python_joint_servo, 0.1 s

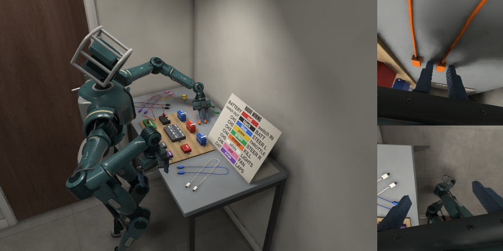R joints 113 102 -90 129 -78 111 -97, 259 -417 205, -1 1 -100, -81 -58 0, 110. L joints 91 48 -122 68 -32 50 95, 562 259 16, 14 -61 -78, 97 24 -1, 25. Torso joints 395. Base. Camera 321 -1362 1109, 7 82 -57, 100 -9 -1
right.servo_j([1.980, 1.784, -1.564, 2.254, -1.364, 1.941, -1.685])
right.gripper.move(0.110)
left.servo_j([1.594, 0.830, -2.125, 1.192, -0.550, 0.871, 1.651])
left.gripper.move(0.025)
torso.move(0.395)
base.move(0.000, 0.000, 0.000)

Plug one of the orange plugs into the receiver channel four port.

left.servo_j([1.594, 0.831, -2.125, 1.189, -0.550, 0.874, 1.649])
left.gripper.move(0.000)
